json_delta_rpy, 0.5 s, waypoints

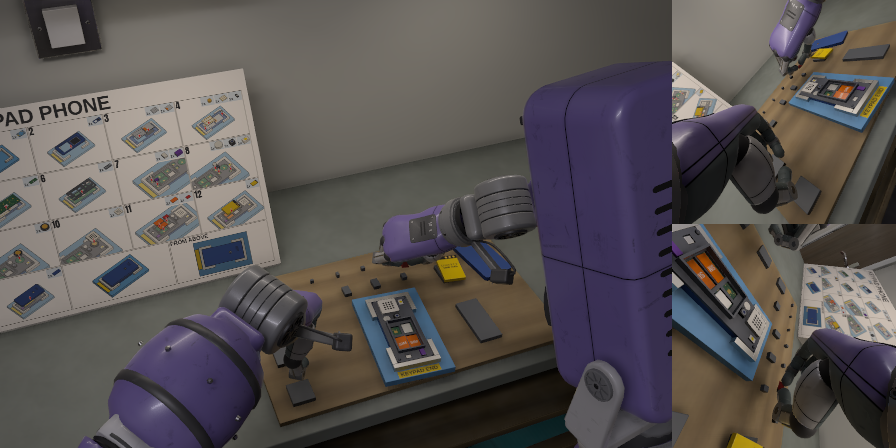R 587 -27 35, 51 -18 -84, 36 93 1, 0, tips 17 35 106, 19 55 108, 6 44 68, -10 41 60. L 466 183 44, 0 0 -100, -83 55 0, 6, tips 17 -32 107, 18 -62 108, 6 -44 74, -10 -40 66. Base. Camera -103 397 761, 71 -32 -63, -41 -91 0

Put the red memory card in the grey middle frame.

{"right": {"position": {"x": -66.6, "y": 45.4, "z": 9.9}, "rotation": {"roll": 0.4, "pitch": 1.1, "yaw": 6.7}, "thumb": {"thumb_x": 0.1, "thumb_y": 2.3, "thumb_z": -1.0}, "index": {"index_x": 0.0, "index_y": -2.3, "index_z": -1.2}, "middle": {"middle_x": -0.1, "middle_y": 0.0, "middle_z": 0.5}, "ring": {"ring_x": 0.0, "ring_y": 0.0, "ring_z": -0.1}}, "left": {"position": {"x": 0.1, "y": -0.1, "z": -0.3}, "thumb": {"thumb_x": -0.1, "thumb_y": 0.3, "thumb_z": 0.0}, "index": {"index_x": -0.5, "index_y": -0.4, "index_z": 0.6}, "middle": {"middle_x": 0.0, "middle_y": -0.2, "middle_z": 0.1}}, "base": {"forward": -0.1, "left": -0.1, "turn_left": 0.0}}
